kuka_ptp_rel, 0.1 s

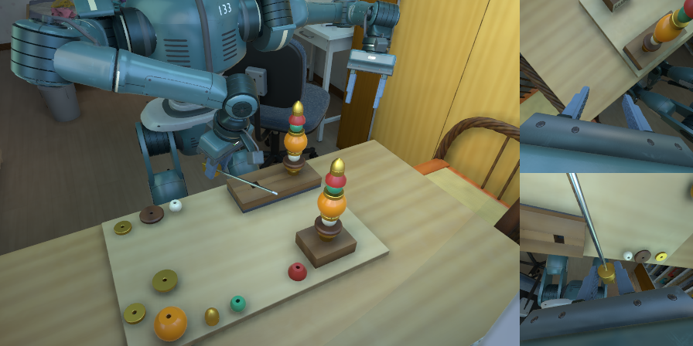R joints 106 18 -112 101 -61 85 48, 353 -67 923, -33 -16 -93, 45 -90 0, 29. L joints 117 110 -107 133 -80 80 -25, 306 357 968, 27 -32 -91, -77 -64 0, 60. Torso joints 361. Base. Camera 958 -255 1404, -71 34 -62, 44 90 0

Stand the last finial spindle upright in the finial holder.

R: PTP_REL {A1 0.24, A2 -1.25, A3 0.84, A4 1.47, A5 -2.67, A6 -0.85, A7 -3.12}
R: GRIP(18.0)
L: PTP_REL {A1 0.00, A2 0.05, A3 -0.01, A4 -0.02, A5 0.01, A6 0.00, A7 -0.07}
